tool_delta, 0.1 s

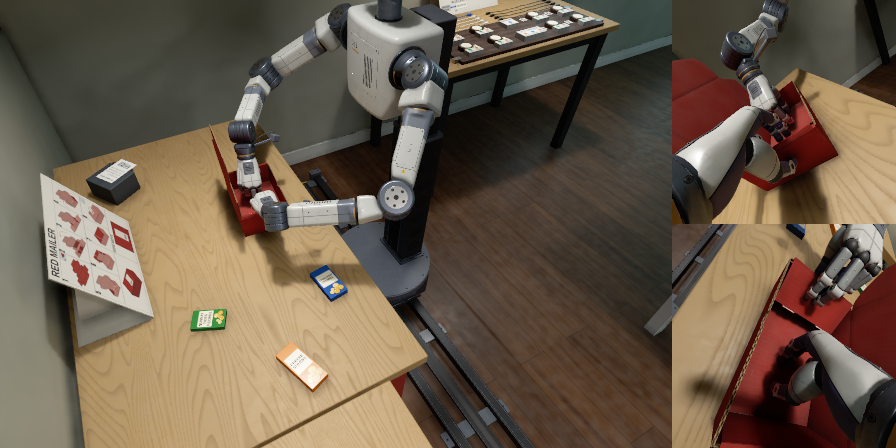R -286 1018 1174, -6 97 22, 20 23 -95, 31, tips 15 24 125, 24 69 126, 6 70 125, -10 40 66, -22 39 60. L -222 980 1031, -14 93 34, 36 37 -85, 33, tips 15 -24 124, 24 -72 125, 6 -72 124, -10 -40 64, -21 -39 58. Base. Camera 1041, -1 71 71, 100 1 0

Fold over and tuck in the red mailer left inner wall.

R500498514503500500507t500500500i502514502m500500500r500501499l500500500 L498503507498500500493t500496500i499504500m500504500r500499499l500500499 B500500500
